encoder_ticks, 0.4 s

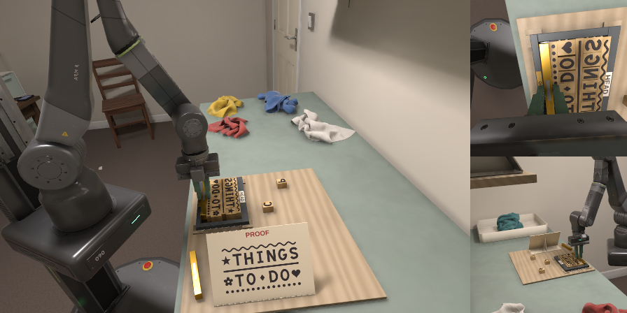R joints -44 34 119 0 27 -74, 337 174 48, 0 0 -100, 89 46 0, 15. Torso joints 431. Base. Camera 681 -294 519, -38 76 -53, 92 39 -9
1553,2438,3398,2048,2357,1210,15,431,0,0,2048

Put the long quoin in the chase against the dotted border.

1553,2437,3397,2048,2357,1210,30,431,0,0,2048
